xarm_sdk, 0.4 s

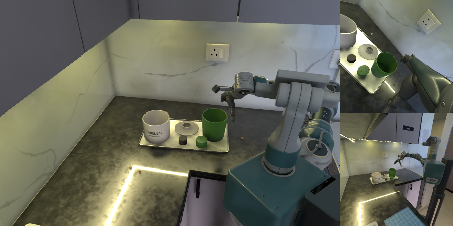R 486 -247 229, -1 0 -100, 89 -45 -1, 96, tips 15 -30 111, 21 125 110, 4 128 110, -13 127 108, -30 122 87. Base. Camera -206 459 884, 71 -41 -56, -52 -85 -3
arm.set_servo_cartesian([485.8, -246.9, 228.8, -179.6, 0.2, 63.1])
arm.set_gripper_position(850)
arm.move_thumb(15.4, -30.2, 111.0)
arm.move_index(21.0, 125.1, 110.3)
arm.move_middle(3.8, 128.0, 109.5)
arm.move_ring(-12.7, 127.3, 108.0)
arm.move_little(-29.7, 122.2, 87.0)
base.move(0.0, 0.0, 0.0)

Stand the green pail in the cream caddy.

arm.set_servo_cartesian([571.2, -264.4, 187.5, -179.9, 0.2, 63.1])
arm.move_thumb(15.4, -24.7, 115.1)
arm.move_index(21.0, 120.9, 113.1)
arm.move_middle(3.8, 126.1, 110.9)
arm.move_ring(-12.7, 127.0, 107.9)
arm.move_little(-29.7, 122.2, 87.2)
base.move(-0.1, 0.1, 0.0)
